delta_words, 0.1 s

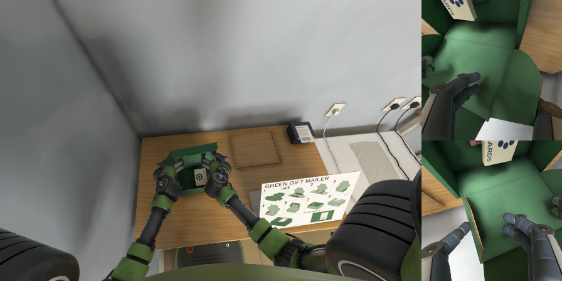R -3 849 415, -39 53 75, -92 -28 -28, 55, tips 0 -45 146, 12 28 147, -12 27 147. L -171 849 396, 22 54 81, -96 28 7, 56, tips 0 46 146, 12 -28 146, -12 -27 147. Base. Camera 1023, 0 86 51, 100 0 0

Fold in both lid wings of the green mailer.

R right 2 down 1 away 2 cw 1 tipright 1 close 6t500501500i500495500m500494500 L left 1 down 1 away 1 ccw 1 tipleft 1 close 5t500500500i500505500m500506500
